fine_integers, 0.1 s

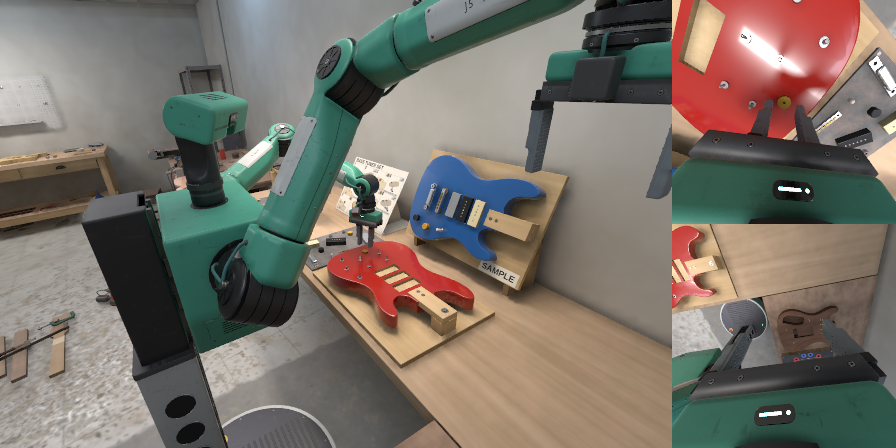R 387 -568 543, 0 0 -100, 0 -100 0, 110. L 551 130 105, -8 -4 -100, -42 91 0, 33. Base. Camera -19 -737 655, 42 81 -41, 87 -49 -6
38677,-56784,54310,-31411,-3,38,11000,55065,12987,10534,6520,-29887,314,3336,0,0,0

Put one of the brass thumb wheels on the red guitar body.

38671,-56828,54296,-31410,-5,22,11000,54979,12906,11056,9600,-29895,65,3336,-11,4,0
